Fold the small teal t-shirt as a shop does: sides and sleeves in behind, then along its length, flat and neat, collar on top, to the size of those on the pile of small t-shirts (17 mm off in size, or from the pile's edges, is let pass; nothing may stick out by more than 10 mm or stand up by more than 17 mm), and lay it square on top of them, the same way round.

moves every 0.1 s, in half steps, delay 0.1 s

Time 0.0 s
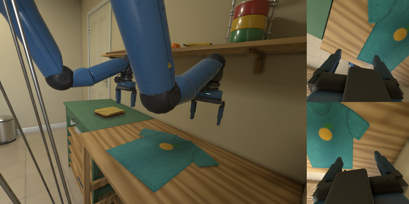C512 R554548395500600500587500452094e502515339 L460551447500600500587500452094e408515391

hold
L489496507503498499500
L474490521505498497500
L460486531507496498500
L452484539508496496500
L445482545509494497500
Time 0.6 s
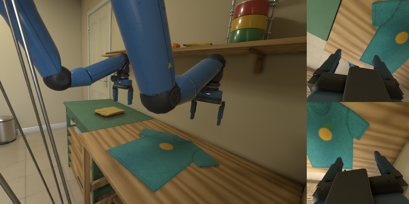C512 R554548395500600500587500452094e502515339 L453548453502600505589500454094e405516392

L440480550512494496500
L435478552512494496500
L431476557512492496500
L428476560512492496500
L426476560512492496500
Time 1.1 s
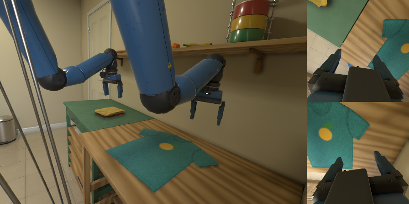C512 R554548395500600500587500452094e502515339 L434542469506599516592501460094e398516394

L426474560514492496500
L428474560515492494500
L431476557513494494500
L435476552512494496500
L438478549511492497500
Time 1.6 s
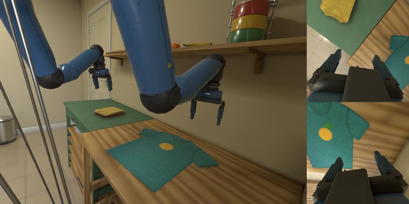C512 R554548395500600500587500452094e502515339 L414535485510596528594500466094e392515399

L443480545511494497500
L452482539509496497500
L460486533507496498500
L472490522504496499500
L489496509503498499500
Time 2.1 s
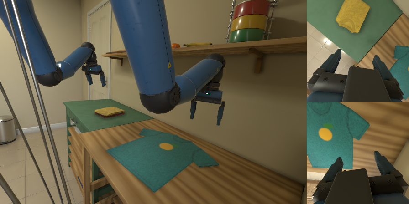C512 R554548395500600500587500452094e502515339 L402531495511593535596500471094e388514404

hold
hold
hold
hold
L506494494505504497500
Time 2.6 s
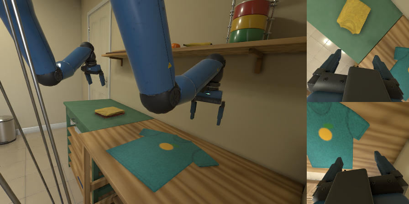C512 R554548395500600500587500452094e502515339 L402531495511593536596500471094e387514403

L514490488511508493496
L520486483516510490500
L523484480518510489493
L528482480520512490500
L530480478521514488497
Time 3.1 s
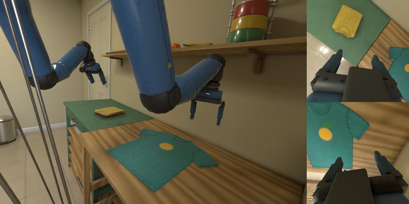C512 R554548395500600500587500452094e502515339 L408527490522585548592497462087e387518394

L533478475521516486500
L534478473524516485496
L534476473526516483500
L535474471526516483497
L535474471526516485500
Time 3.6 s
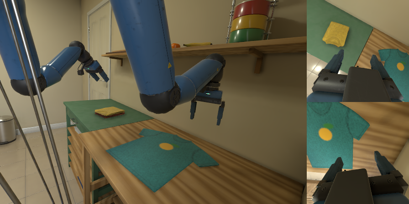C512 R554548395500600500587500452094e502515339 L417521483541568561585495447077e385521379

L535476471524516485497
L532476473524516485500
L528478473521514486500
L526480477519512487500
L524482478518512489496
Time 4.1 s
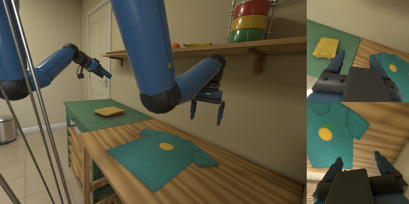C512 R554548395500600500587500452094e502515339 L426514476558547566576497436074e383522366

L521484480518510491500
L518488485513508492500
L509492490
L503498497503502499500
L500500500
